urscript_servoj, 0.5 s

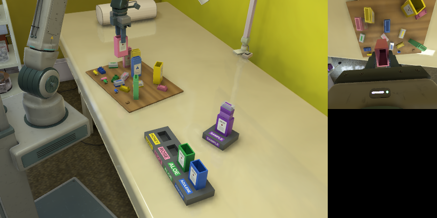R joints -19 21 -5 98 2 61 21, 542 126 223, 0 0 -100, -15 -99 0, 34. Torso joints 514. Base. Camera -377 -1025 886, 59 55 -59, 70 -71 4
servoj([-0.3295, 0.3737, -0.0953, 1.7096, 0.0399, 1.0579, 0.3682])
rq_move(177)
set_torso([0.514])
set_base([0.000, 0.000, 0.0000])

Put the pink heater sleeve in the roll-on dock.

servoj([-0.2112, 0.2130, -0.2193, 1.8939, 0.0503, 1.0405, 0.4878])
rq_move(184)
set_base([0.000, 0.000, -0.0003])
